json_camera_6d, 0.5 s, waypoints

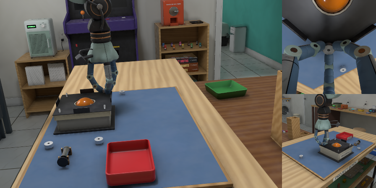R -111 -18 941, 5 93 35, -39 -31 87, 15, tips 0 -16 146, 13 8 146, -13 8 146. Base. Camera 388, -6 -94 -35
{"arm": {"position": [-0.111, -0.018, 0.941], "rotation": [-0.919, 0.183, -0.350, -0.391, -0.308, 0.867], "gripper": 0.015, "thumb": [0.000, -0.016, 0.146], "index": [0.013, 0.008, 0.146], "middle": [-0.013, 0.008, 0.146]}, "base": [0.000, 0.000, 0.000]}

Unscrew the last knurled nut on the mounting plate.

{"arm": {"position": [-0.111, -0.018, 0.941], "rotation": [-0.083, 0.360, -0.929, -0.995, 0.020, 0.097], "gripper": 0.001, "thumb": [0.000, -0.004, 0.140], "index": [-0.001, -0.003, 0.137], "middle": [0.002, -0.003, 0.137]}, "base": [0.000, 0.000, 0.000]}
